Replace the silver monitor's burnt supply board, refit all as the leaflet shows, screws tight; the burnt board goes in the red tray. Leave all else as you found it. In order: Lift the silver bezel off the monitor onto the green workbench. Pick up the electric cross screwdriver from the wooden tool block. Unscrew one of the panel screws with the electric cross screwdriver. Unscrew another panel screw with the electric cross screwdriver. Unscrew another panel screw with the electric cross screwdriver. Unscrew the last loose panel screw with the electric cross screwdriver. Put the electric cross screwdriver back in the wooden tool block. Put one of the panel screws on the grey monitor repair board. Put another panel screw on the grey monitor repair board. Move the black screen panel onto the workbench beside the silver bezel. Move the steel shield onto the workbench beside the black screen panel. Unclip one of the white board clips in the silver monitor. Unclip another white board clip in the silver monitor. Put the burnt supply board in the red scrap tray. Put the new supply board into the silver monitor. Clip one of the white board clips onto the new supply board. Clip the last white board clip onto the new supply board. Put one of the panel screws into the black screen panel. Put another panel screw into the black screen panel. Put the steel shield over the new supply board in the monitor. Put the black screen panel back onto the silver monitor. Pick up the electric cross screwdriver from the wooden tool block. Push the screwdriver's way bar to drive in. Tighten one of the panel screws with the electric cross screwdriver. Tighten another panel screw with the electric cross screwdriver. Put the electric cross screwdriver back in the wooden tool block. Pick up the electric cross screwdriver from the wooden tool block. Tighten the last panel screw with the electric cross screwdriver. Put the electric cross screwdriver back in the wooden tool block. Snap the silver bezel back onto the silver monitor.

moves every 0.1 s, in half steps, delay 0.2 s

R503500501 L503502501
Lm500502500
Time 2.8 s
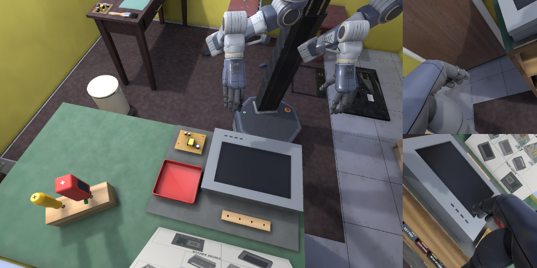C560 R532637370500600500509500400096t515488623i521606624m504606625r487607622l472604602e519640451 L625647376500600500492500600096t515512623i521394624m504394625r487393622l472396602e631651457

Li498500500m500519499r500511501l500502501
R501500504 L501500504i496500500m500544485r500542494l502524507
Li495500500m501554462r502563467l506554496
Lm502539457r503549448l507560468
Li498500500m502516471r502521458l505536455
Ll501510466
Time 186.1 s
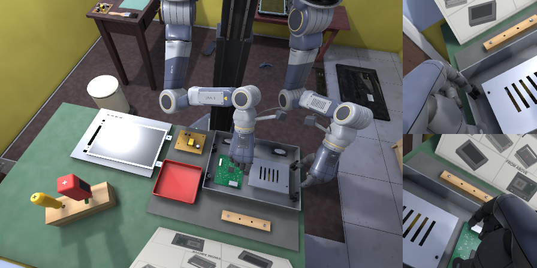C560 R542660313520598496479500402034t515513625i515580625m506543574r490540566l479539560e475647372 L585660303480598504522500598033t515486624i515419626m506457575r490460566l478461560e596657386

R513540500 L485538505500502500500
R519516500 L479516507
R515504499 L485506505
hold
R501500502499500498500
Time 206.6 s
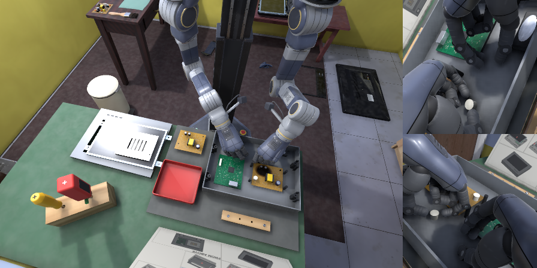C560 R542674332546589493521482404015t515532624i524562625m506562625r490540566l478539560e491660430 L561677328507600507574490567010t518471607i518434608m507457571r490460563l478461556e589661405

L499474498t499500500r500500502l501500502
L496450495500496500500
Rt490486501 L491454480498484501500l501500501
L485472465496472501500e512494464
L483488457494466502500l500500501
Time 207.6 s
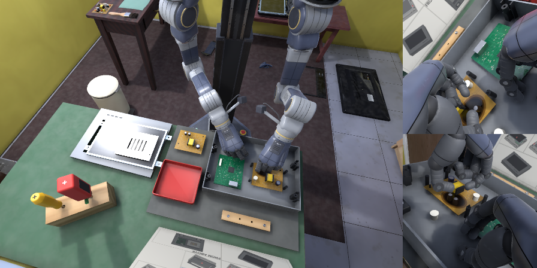C560 R542674332546589493521482404015t515532625i524562625m506562625r490540566l478539560e491660430 L556667316503600505549495587011t517471607i518434608m507456574r490459566l478461560e591660393

L485500465494472502500
Rt491486501 L489500474496478501500
L495502487
hold
L500502500
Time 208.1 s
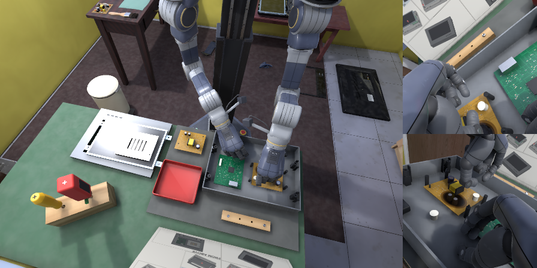C560 R542674332546589493521482404015t516532625i524562625m506562625r490540566l478539560e491660430 L552666305500600500523500597011t517471607i518434608m507456574r490459566l478461560e590658387

Rt491486500
L499506503
L499526503501498502500
L499546504
L501548504
Rt491487502 L499540503
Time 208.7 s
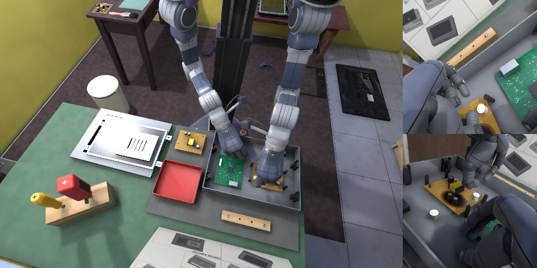C560 R542674331546589493521482404016t516531624i524562625m506562625r490540566l478539560e491660430 L551668305500600500522500598011t517471607i518434608m507456574r490459566l478461560e590658388

L498524501
hold
Rt491487502
L501502502
Lt500496500i500504500
Rt491487501 Lt500495500i500505500
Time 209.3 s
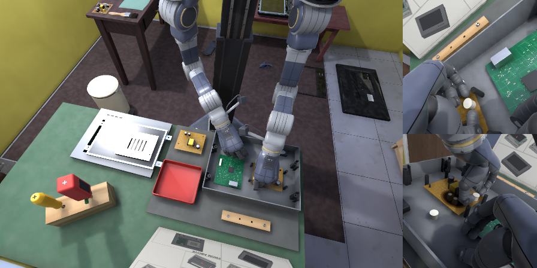C560 R542674331546589493521482404015t516532624i524562625m506562625r490540566l478539560e491660430 L551676305499600500521500598011t517471607i518434608m507456574r490459566l478461560e590660393

L500502500499502498500i500505500
hold
Rt491488502 L501502502i500500499
Li500499500
Lt501500498i501504498m500500499l500500499
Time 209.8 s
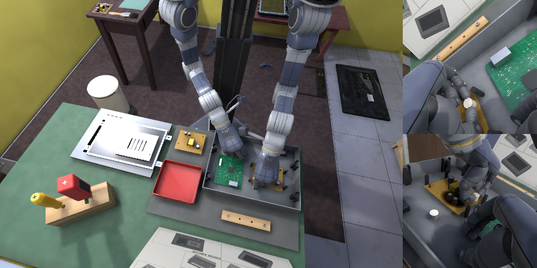C560 R542674331546589493521482404015t516532624i524562625m506562625r490540566l478539560e491660430 L552676305500600500522500598004t517467607i518439608m507456574r490459566l478461560e590660393

Lt501498498i501507498m500500497r500500497l501500497
Lt501499498i501505498
Lt500499499i501505498m500500497r500500497l501499497
Lt500498499i501505498m500500497r500500497l501500498
Lt500497499i501506497m500500497l500500498
